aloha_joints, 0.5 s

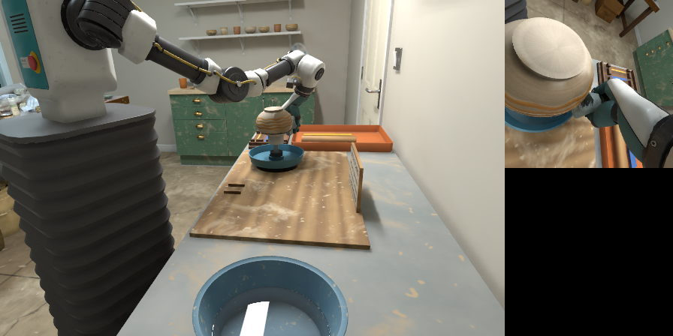R joints 52 15 51 35 -103 -89, 574 -320 116, 1 -21 -98, 9 97 -21, 0, tips 15 47 121, 23 59 125, 4 56 125, -13 51 122, -28 54 109. Torso joints 449. Base. Camera -406 -890 412, 73 58 -36, 60 -80 -5
[0.915, 0.260, 0.897, 0.610, -1.803, -1.547, 0.00, 0.015, 0.047, 0.121, 0.023, 0.059, 0.125, 0.004, 0.056, 0.125, -0.013, 0.051, 0.122, -0.028, 0.054, 0.109, 0.449, 0.000, 0.000, 0.000]

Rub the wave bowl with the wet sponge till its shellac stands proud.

[0.833, 0.349, 1.037, 0.687, -1.782, -1.426, 0.00, 0.018, 0.067, 0.111, 0.020, 0.041, 0.118, 0.004, 0.048, 0.121, -0.013, 0.051, 0.122, -0.028, 0.054, 0.109, 0.449, 0.000, 0.000, -0.001]
